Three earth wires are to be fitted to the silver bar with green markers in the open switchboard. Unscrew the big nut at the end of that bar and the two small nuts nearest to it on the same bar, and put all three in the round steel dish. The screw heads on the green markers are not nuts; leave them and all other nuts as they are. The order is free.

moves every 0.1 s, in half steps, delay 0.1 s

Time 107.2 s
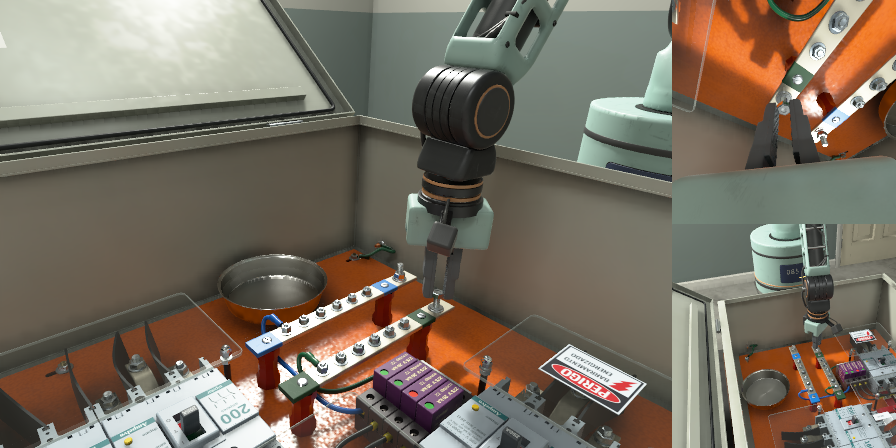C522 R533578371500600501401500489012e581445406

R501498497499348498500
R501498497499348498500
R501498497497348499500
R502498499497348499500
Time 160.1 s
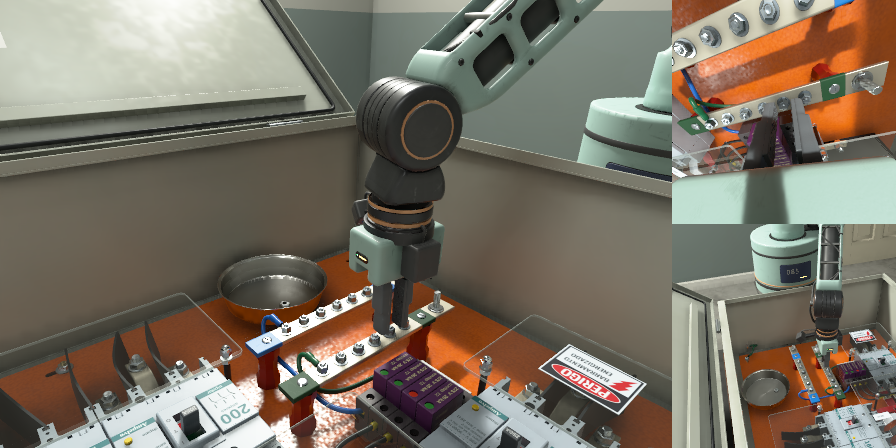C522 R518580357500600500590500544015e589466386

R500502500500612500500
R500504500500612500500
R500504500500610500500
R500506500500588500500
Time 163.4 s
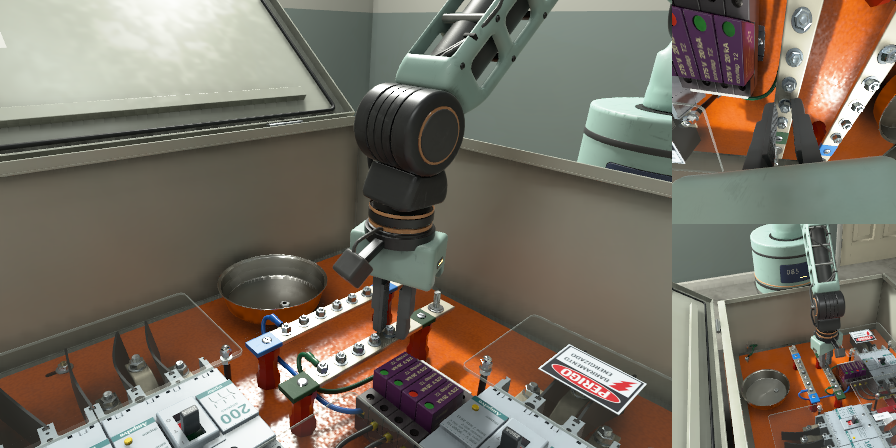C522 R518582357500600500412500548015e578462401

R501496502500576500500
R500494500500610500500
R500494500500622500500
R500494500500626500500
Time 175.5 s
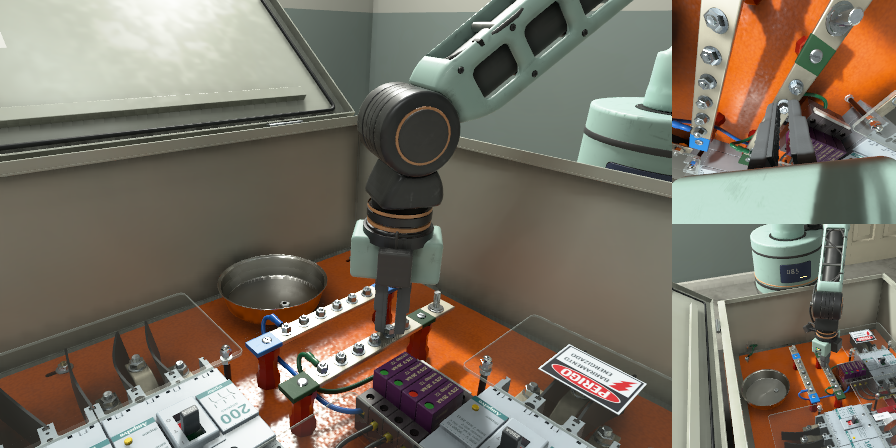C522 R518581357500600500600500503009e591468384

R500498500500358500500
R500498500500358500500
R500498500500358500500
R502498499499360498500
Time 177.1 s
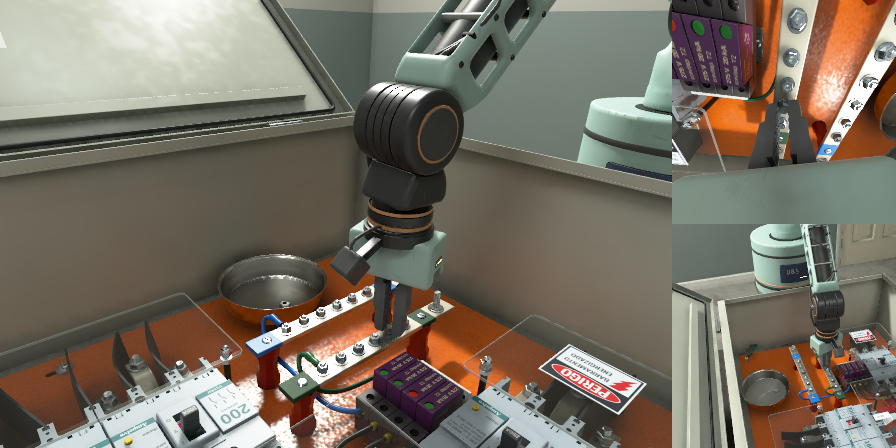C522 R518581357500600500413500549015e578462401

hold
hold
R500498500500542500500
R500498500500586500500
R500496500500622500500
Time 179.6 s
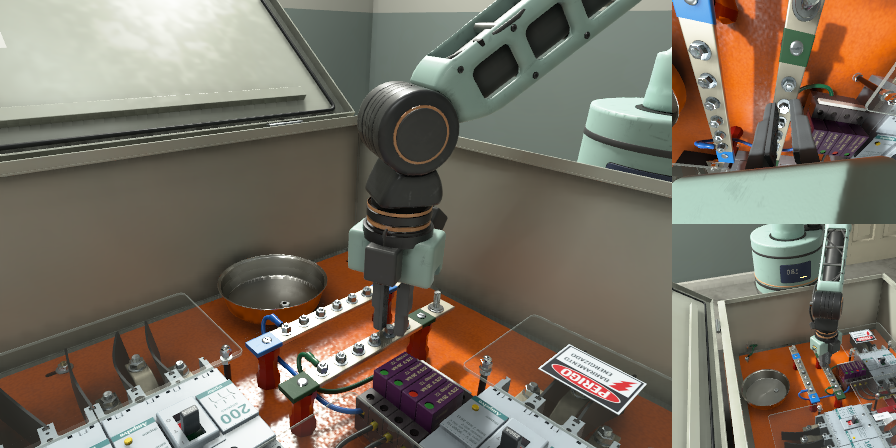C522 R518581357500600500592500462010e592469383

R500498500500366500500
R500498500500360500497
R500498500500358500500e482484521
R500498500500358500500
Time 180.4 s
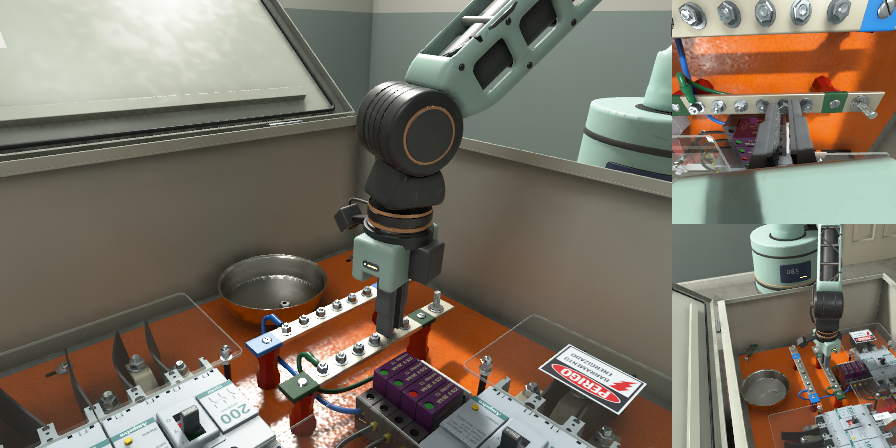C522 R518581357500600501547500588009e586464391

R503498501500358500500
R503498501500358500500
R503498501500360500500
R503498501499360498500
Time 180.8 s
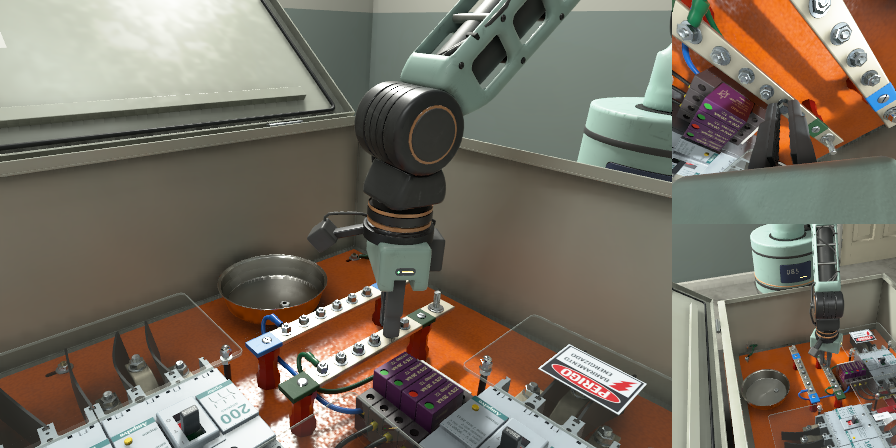C522 R518581357499600500482499598009e583463394

R503498501499364498500
R503498501499394498500
R501498502500428500506
R501498502500462500500
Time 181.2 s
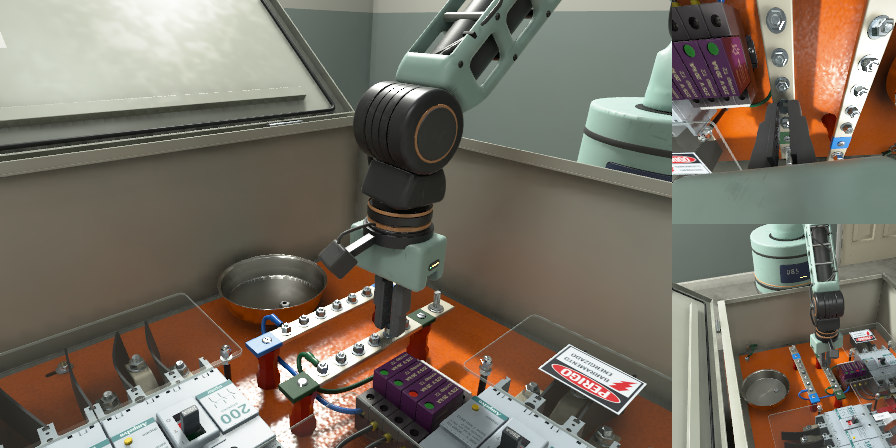C522 R518581357500600500418500558009e578462400

hold
hold
hold
hold
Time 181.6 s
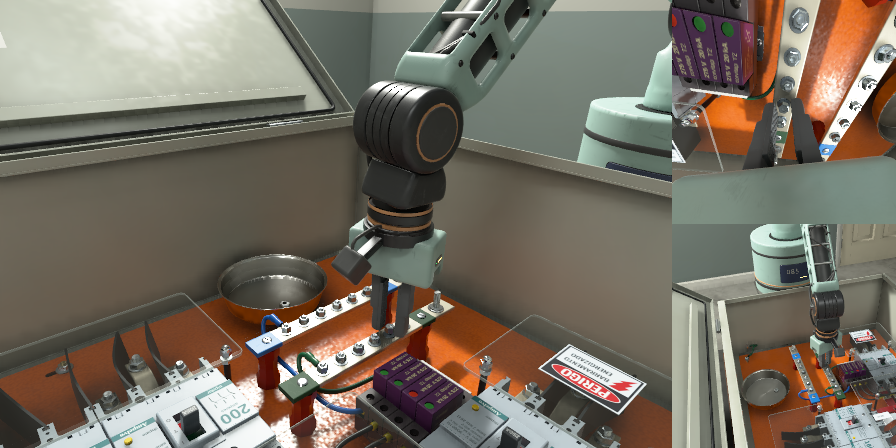C522 R518581357500600500412500548015e578462401

R501500502500544500500
R501498502500586500500
R503498501500622500500
R502494499500636500500
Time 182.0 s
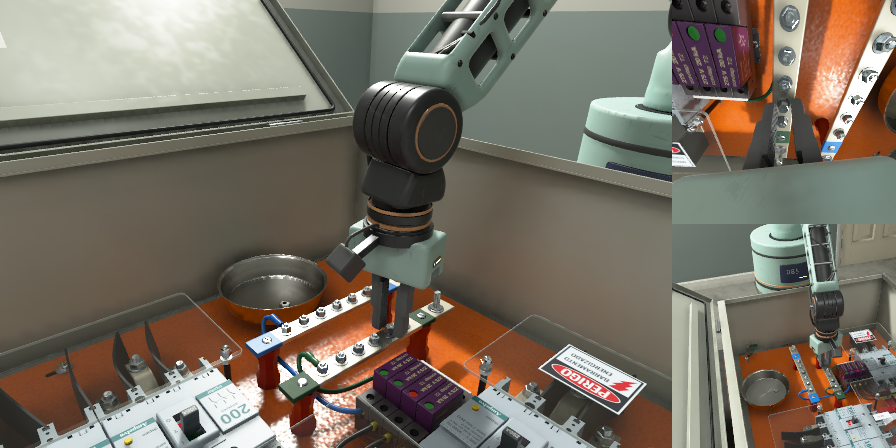C522 R518581358500600500421500562015e579462400

R500494500500640500500
R500494500500642500500
R500496500500642500500
R500496500500642500500
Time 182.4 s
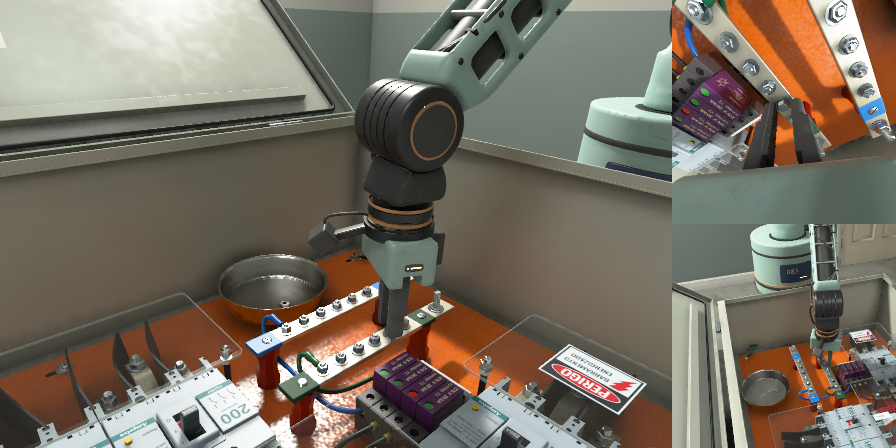C522 R518580357500600500493500600015e584462393

R500498500500642500500
R500498500500642500500
R500500500500642500500
R500500500500642500500
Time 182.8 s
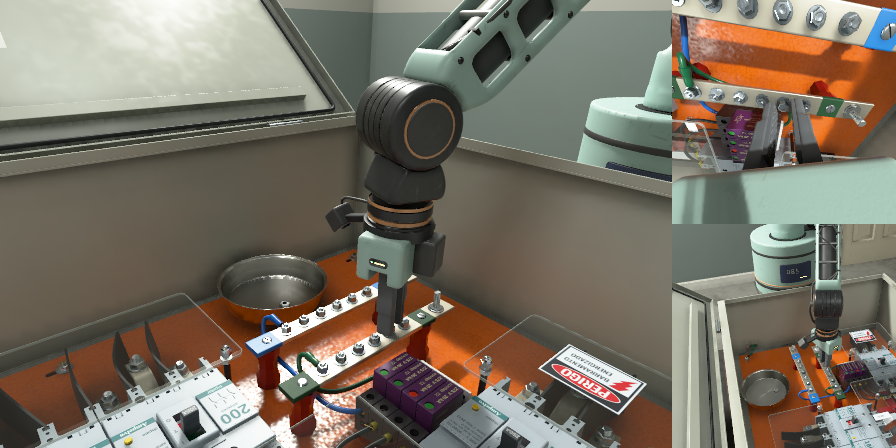C522 R518580358500600500565500576015e587464389

R500498500500642500500
R500498500500640500500
R500500500500642500500
R502504499500636500500
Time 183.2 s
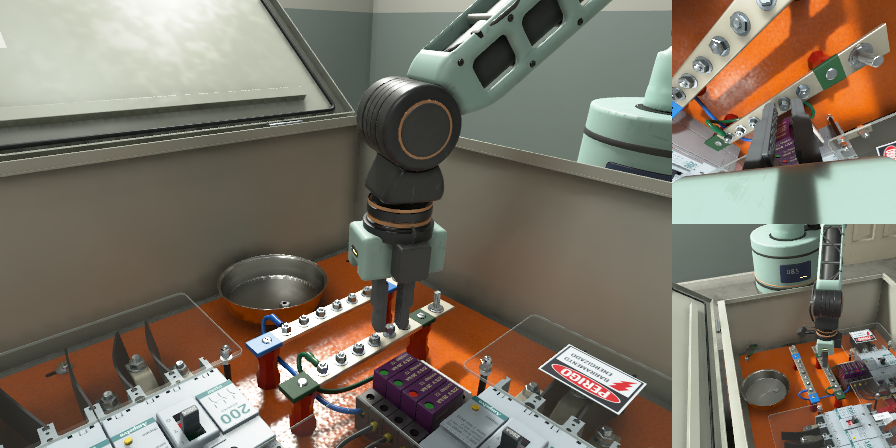C522 R518580358500600500599500510015e591467385

R500504500500608500500
R502504499500570500492e515516484
hold
R500502500500506500500
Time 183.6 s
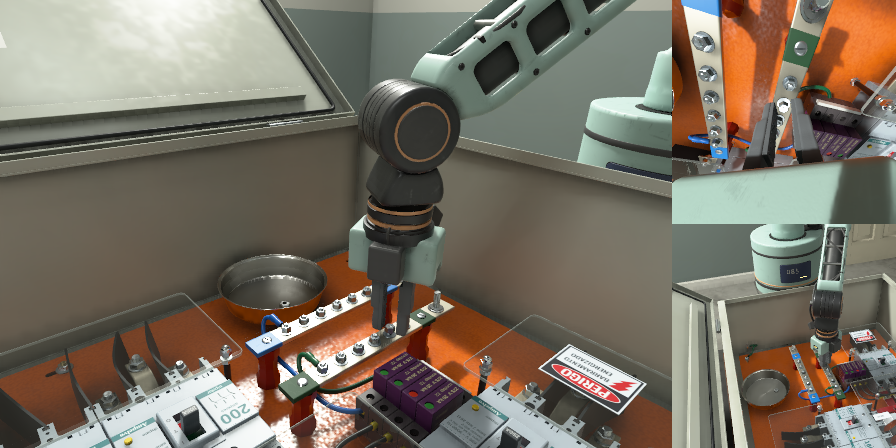C522 R518581357500600500590500456015e593469382

R500500500500460500500
R500498500500416500500
R500498500500382500500
R500498500500366500500
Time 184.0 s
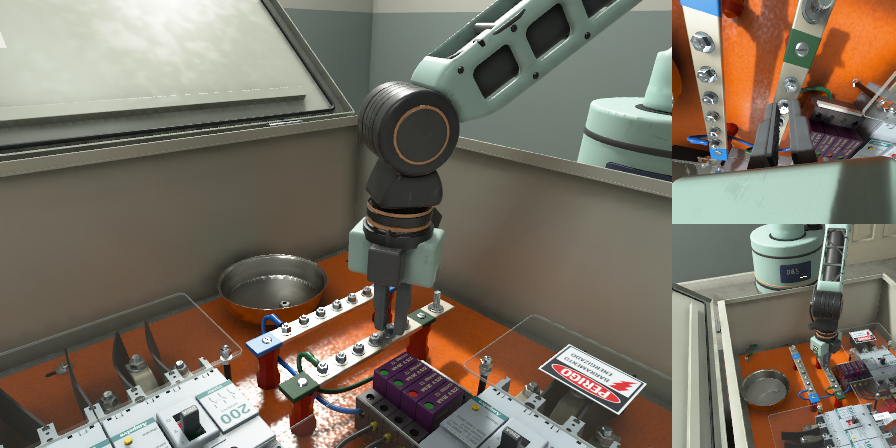C522 R518581357500600500597500476010e592468383

R500498500500360500500
R500498500500358500497
R500498500500358500497
R500498500500360500500
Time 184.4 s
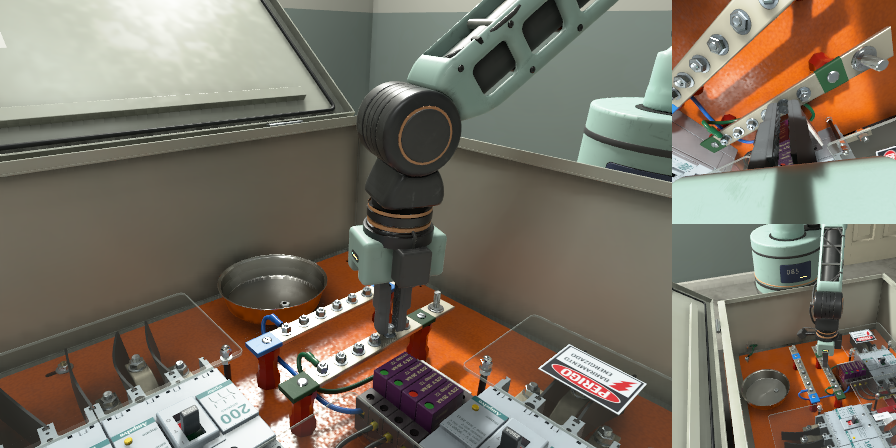C522 R518581357500600501587500549009e588466387

R500498500499360498500
R502498499499360498500
R503498501499358498500
R503498501500358500500
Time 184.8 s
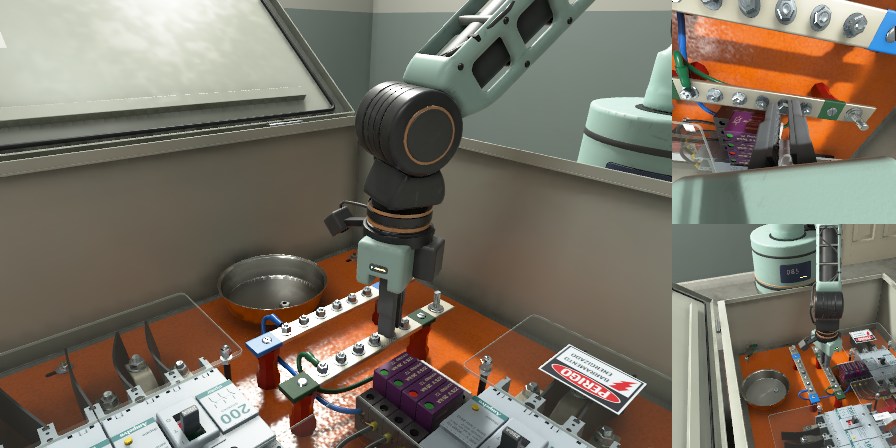C522 R518581357500600501530500595009e584464392

R503498501500358500500
R503498501500360500500
R503498501499360498500
R503498501499364498500
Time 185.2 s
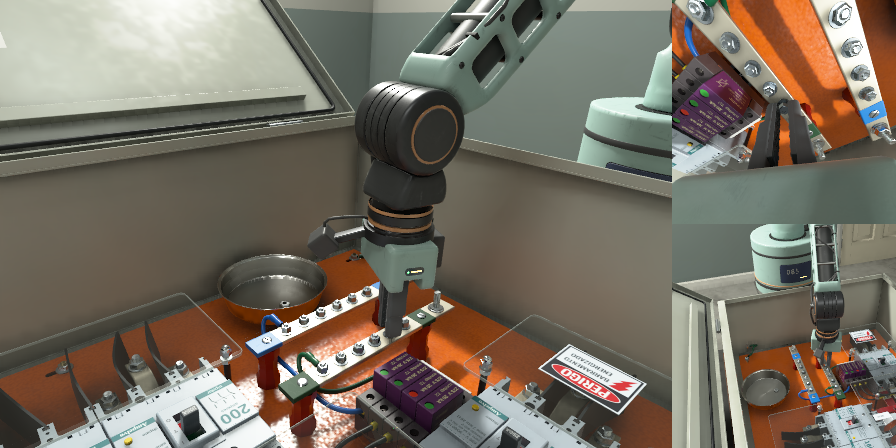C522 R518581357499600500455500589009e580462397

R501498502499394498500
R501498502500428500506
hold
R501498502500484500500
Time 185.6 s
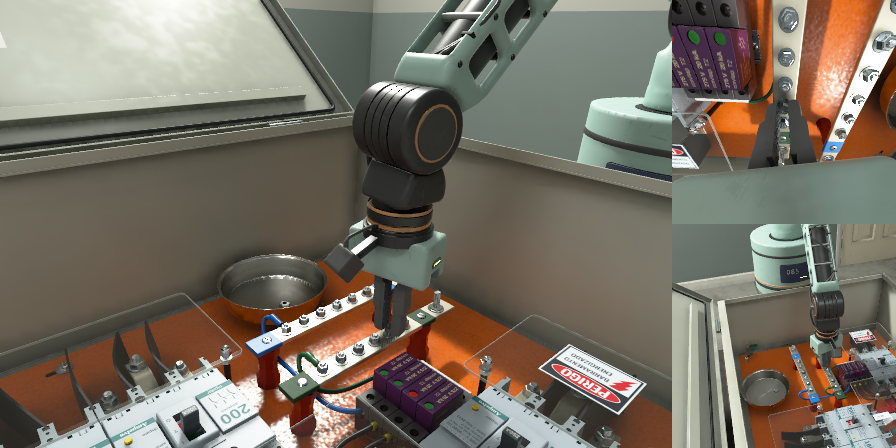C522 R518581357500600500415500552009e578462401

hold
hold
hold
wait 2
R500498500500542500500
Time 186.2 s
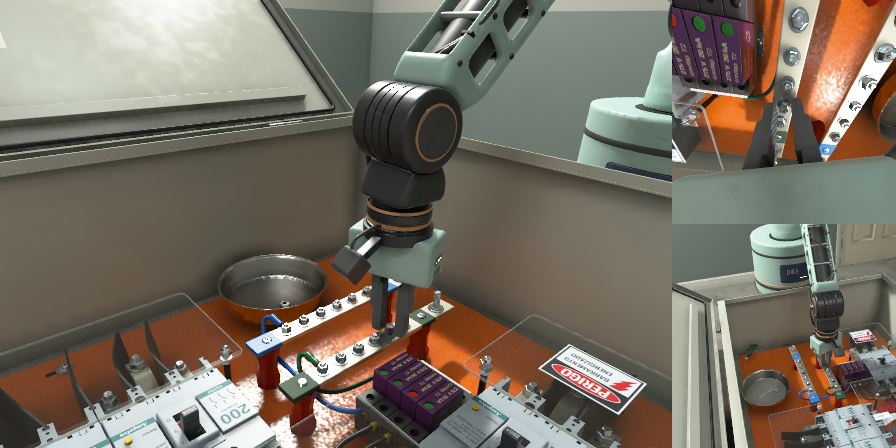C522 R518581357500600500412500548015e578462401

R500498500500586500500
R500496500500622500500
R501496502500636500500
R501494502500640500500
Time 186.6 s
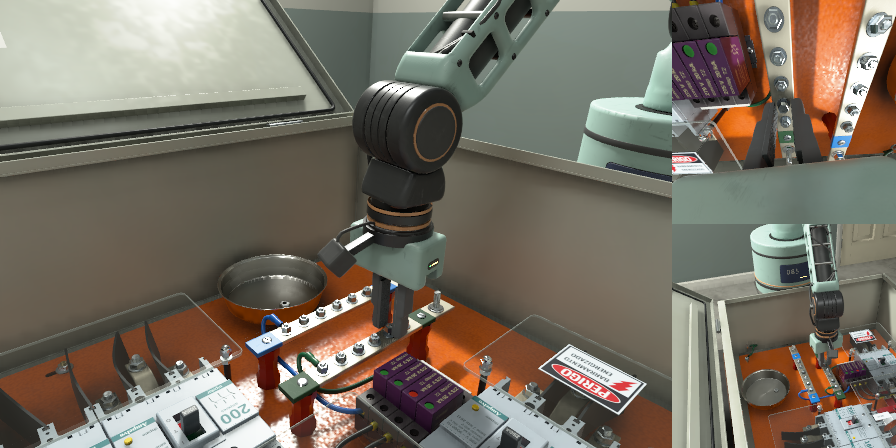C522 R518581357500600500440500580015e580462398

R501494502500642500500
R500496500502642499500
R502498499502642499500e535512460
R502498499500642500500
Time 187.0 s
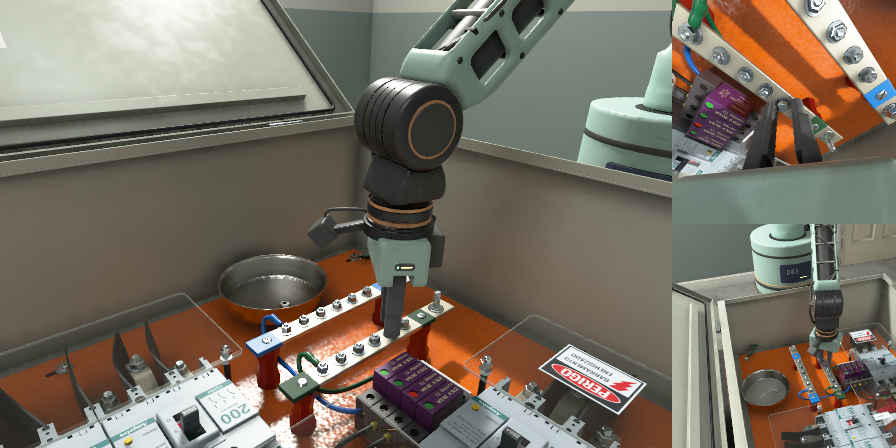C522 R518580358500600500513500599015e584463392

R500498500501640502500
R500498500500640500500
R500500500500640500500
R500498500500642500500
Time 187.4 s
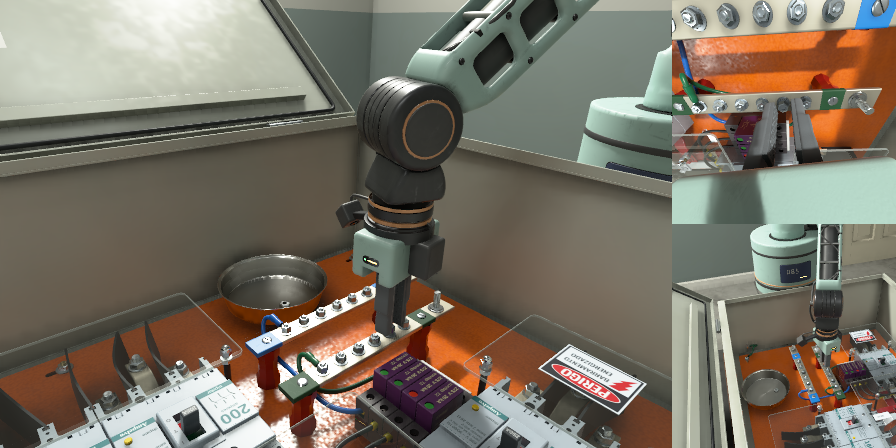C522 R518580358500600500578500563015e589465387

R500500500500642500500
R500500500500642500500
R500502500500636500500
R500502500500608500500
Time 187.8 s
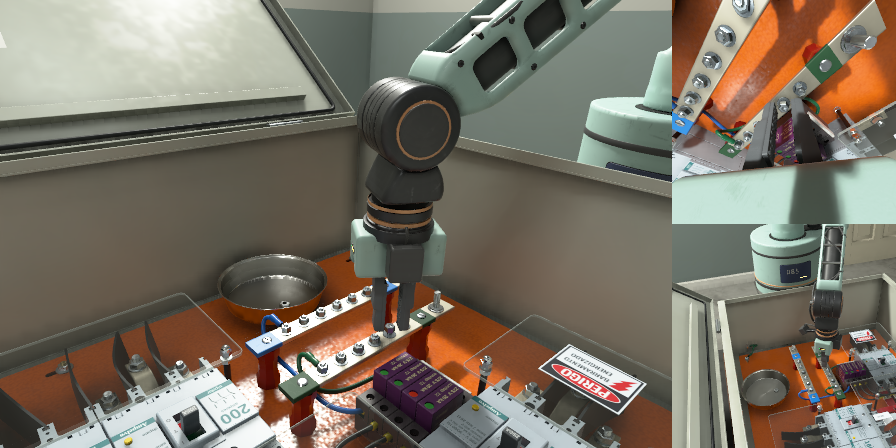C522 R518580358500600500600500501015e591467384

R502504499500572500492
hold
R500500500500506500500
R500500500500458500500
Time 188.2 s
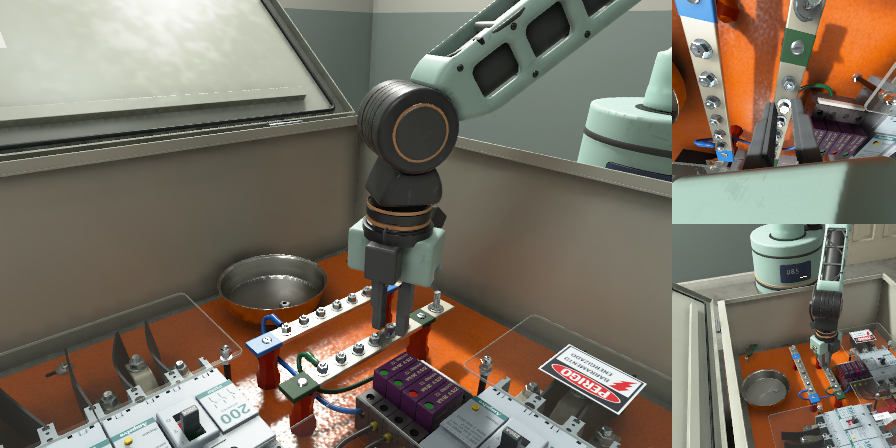C522 R518581357500600500588500453015e593469382

R500500500500414500500
R500498500500382500500
R500498500500366500497
R500498500500362500500
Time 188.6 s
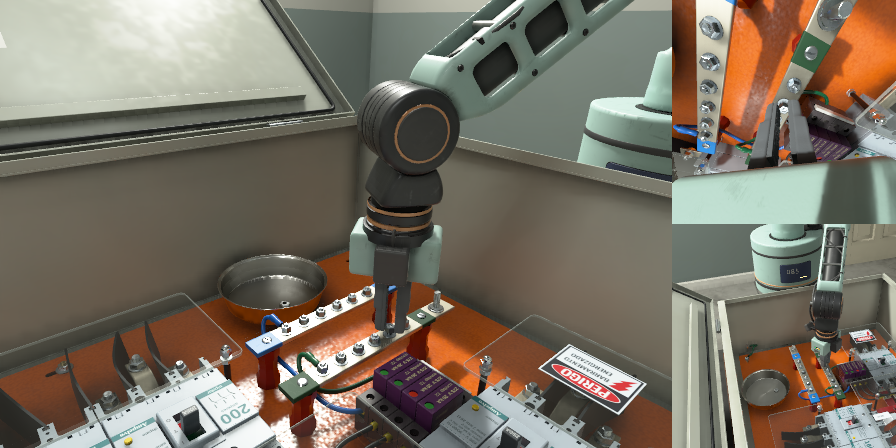C522 R518581357500600500600500494009e591468384

R500498500500360500500
R500498500498358501500
R500498500500358500500
R500498500500358500500e479488524
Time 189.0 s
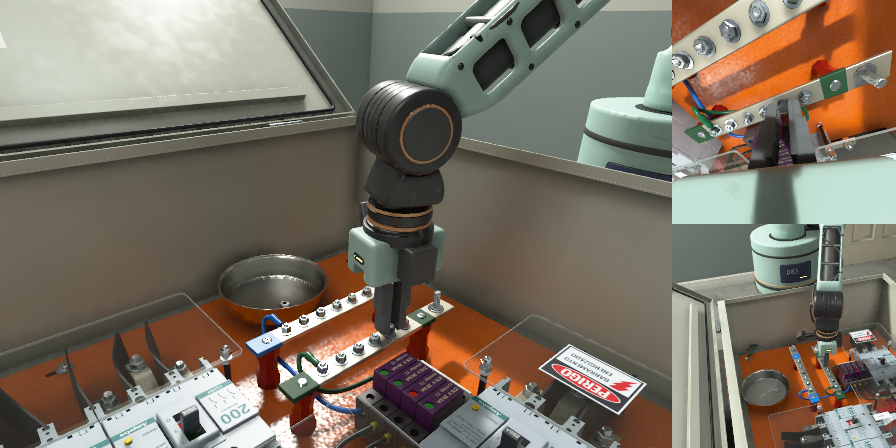C522 R518581357500600500577500564009e587465389

R501498502500360500500
R503498501499360498500
R503498501499360498500
R503498501500358500500
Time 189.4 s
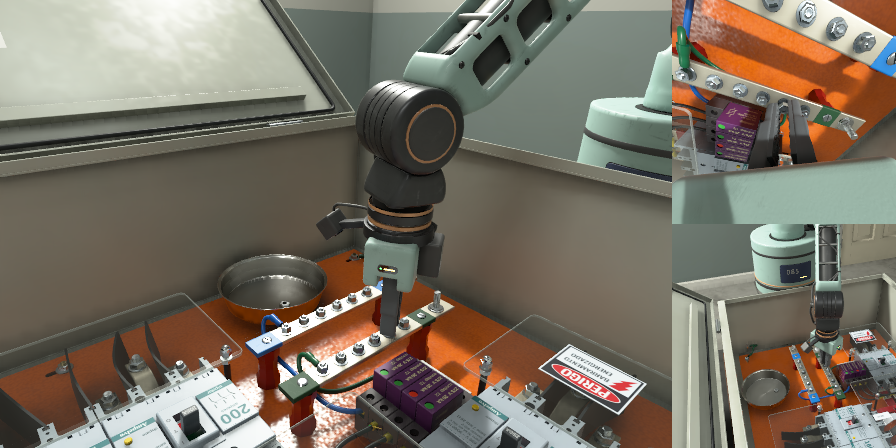C522 R518581357500600500511500599009e584463393

R501498502500358500500
R501498502500358500500
R501498502500364500500
R501498502500394500500
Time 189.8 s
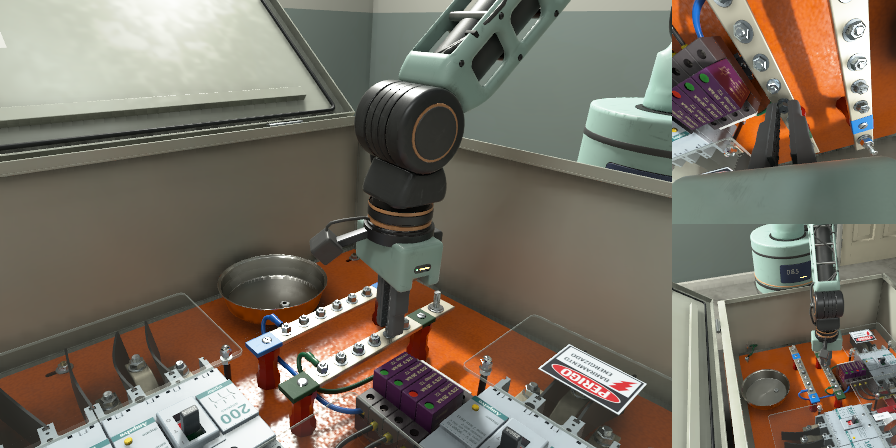C522 R518581357499600500447500585009e581462397

R501498502500428500506
hold
hold
hold
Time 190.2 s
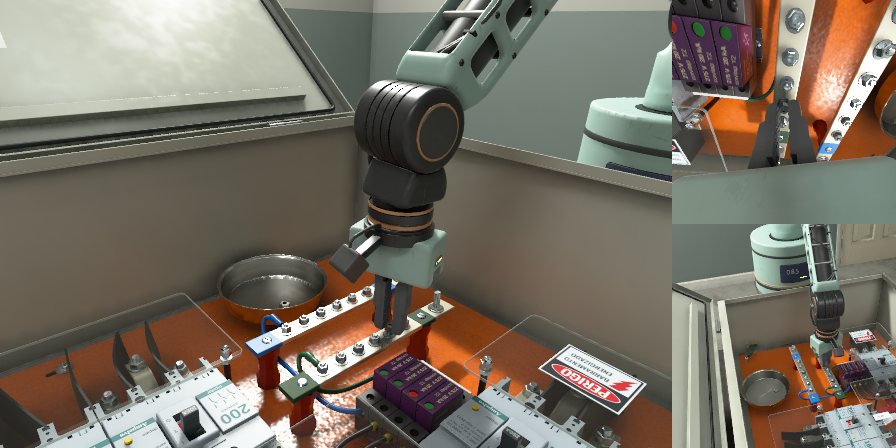C522 R518581357499600499413500549015e578461401

hold
hold
R501500502500542500500
R500500500500584500500
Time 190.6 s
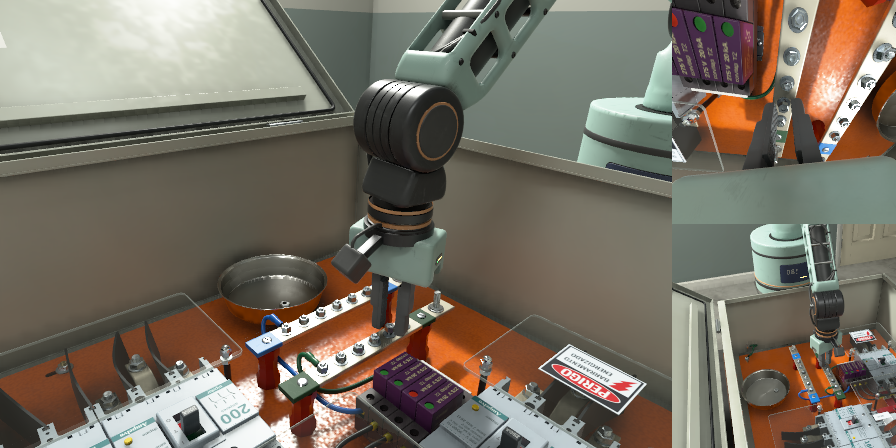C522 R518581357499600500414500551015e578461401

R502498499500622500500
R502496499500636500500
R500496500500640500500
R500496500500640500500
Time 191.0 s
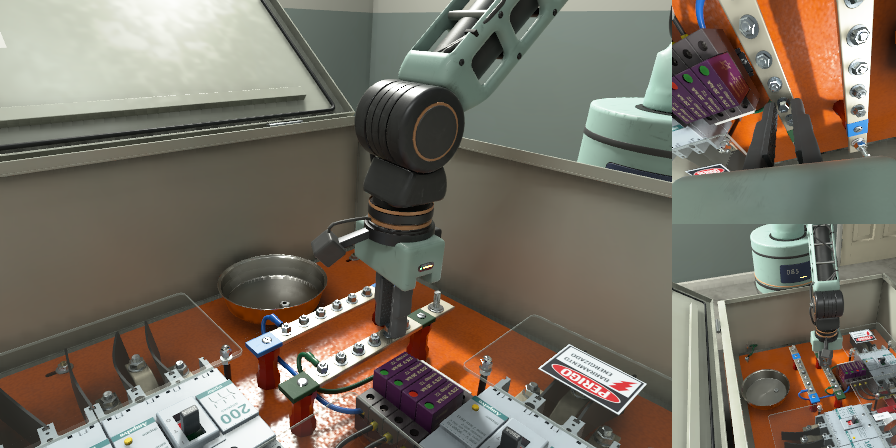C522 R518581358499600500465500594015e582462396

R500496500500642500500
R500496500500642500500
R500496500500642500500
R500498500500642500500
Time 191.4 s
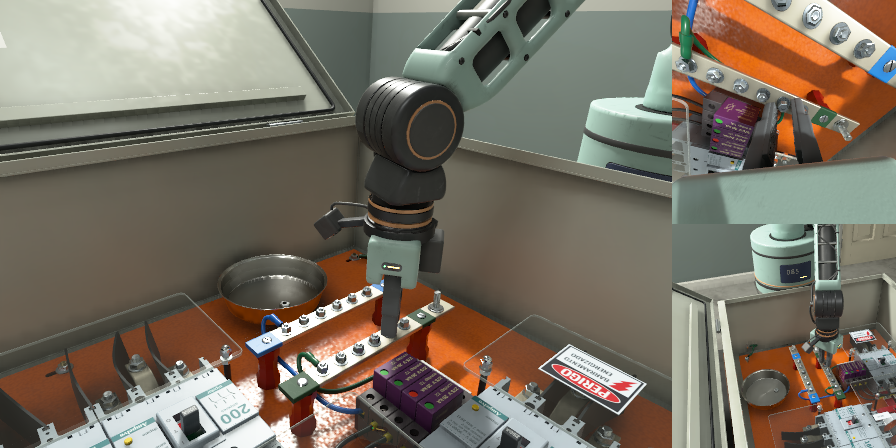C522 R518580357500600500540500592015e586463391

R500500500500642500500
R502500499500642500500
R500498500500642500500
R500498500500642500500
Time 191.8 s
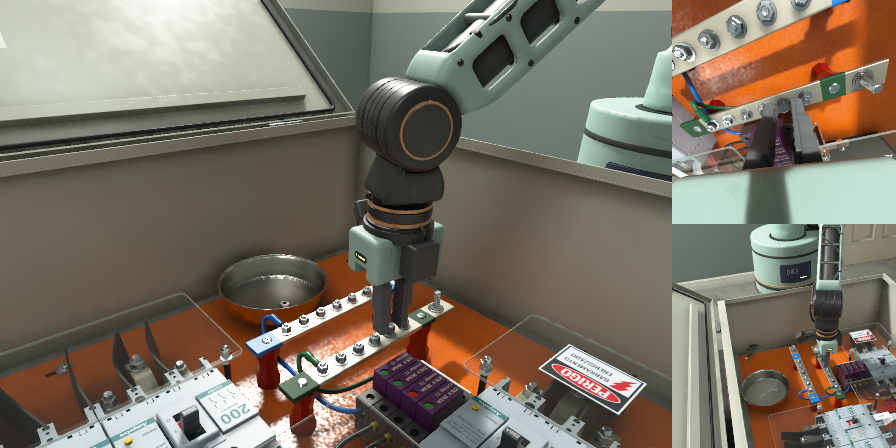C522 R518580357500600500593500538015e589466386

R501500502500642500500
R500502500500636500500e524524472
R500502500500606500500
R502502499500570500492
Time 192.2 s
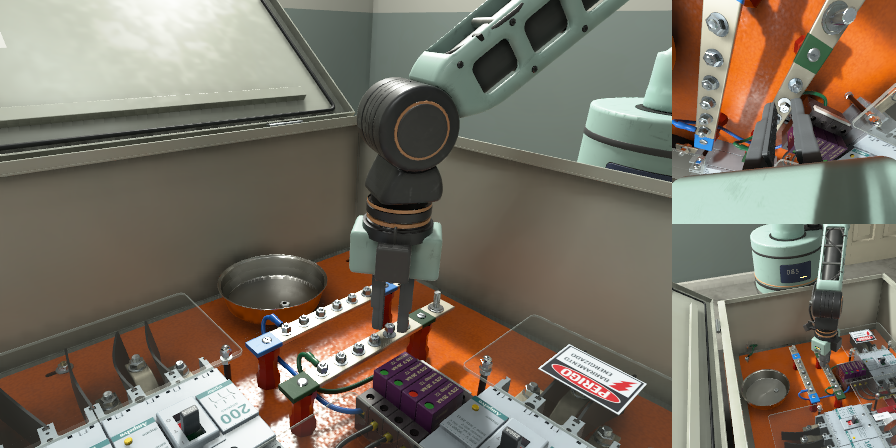C522 R518580357500600500594500467015e593469382

R500502500
R500500500500506500500
R500500500500460500500
R500500500500416500500
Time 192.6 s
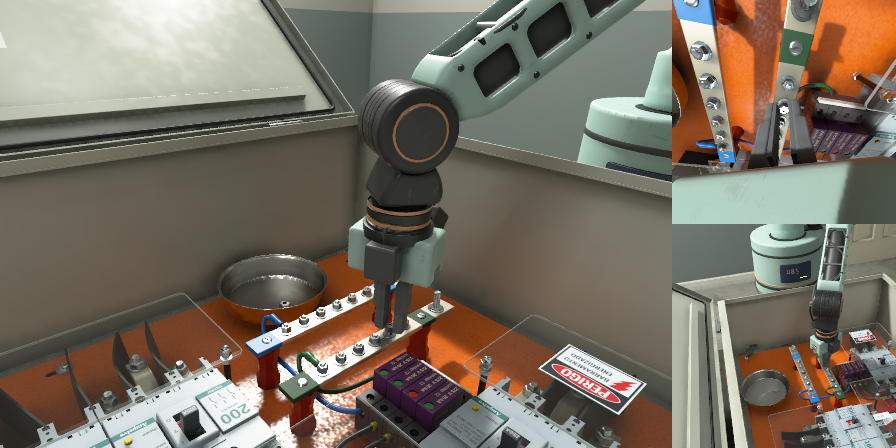C522 R518581357500600500590500457010e593470382

R500500500500382500500
R500500500500366500497
R500500500500360500500
R500500500500358500500
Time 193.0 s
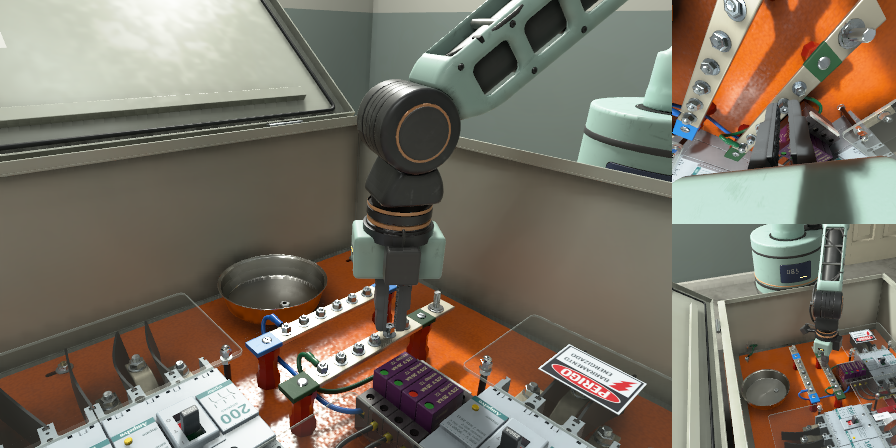C522 R518581358500600501599500512009e591468384

R500500500500358500500
R502500499500360500500
R502500499499360498500
R502500499499360498500
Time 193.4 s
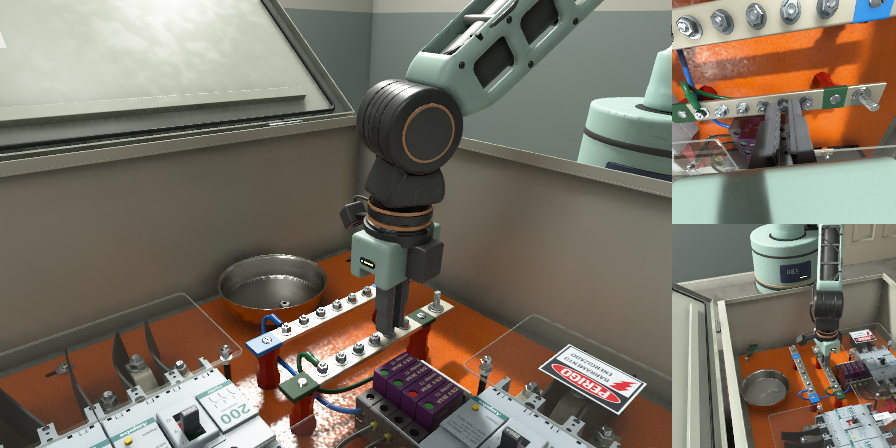C522 R518581357499600501555500583009e587464389

R502498499499358498500
R503498501499358498500
R503498501500358500500
R503500501500360500500
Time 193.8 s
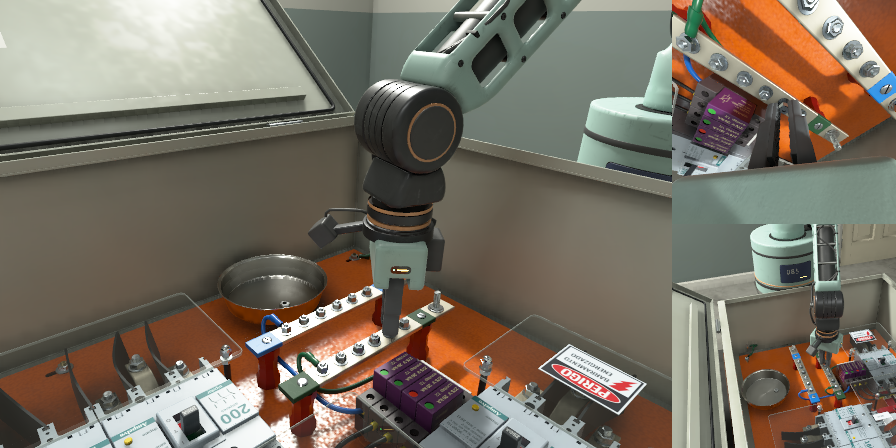C522 R518581357500600500482500598009e583462394

R503498501500360500500
R503498501499364498500
R503498501499394498500
R501498502500428500506
